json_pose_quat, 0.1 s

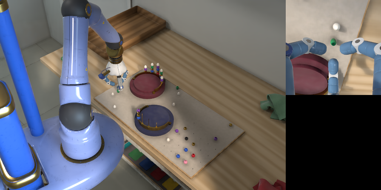R 353 298 51, 0 1 -100, 19 98 1, 25, tips 0 -21 132, 18 10 132, -18 10 132. Base. Camera -158 -833 1141, 36 64 -68, 86 -50 -1
{"arm": {"position": [0.353, 0.298, 0.051], "rotation": [0.002, 0.098, 0.995, 0.003], "gripper": 0.025, "thumb": [0.000, -0.021, 0.132], "index": [0.018, 0.010, 0.132], "middle": [-0.018, 0.010, 0.132]}, "base": [0.000, 0.000, 0.000]}

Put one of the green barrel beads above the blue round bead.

{"arm": {"position": [0.353, 0.298, 0.039], "rotation": [0.002, 0.098, 0.995, 0.004], "index": [0.017, 0.010, 0.132], "middle": [-0.017, 0.010, 0.132]}}
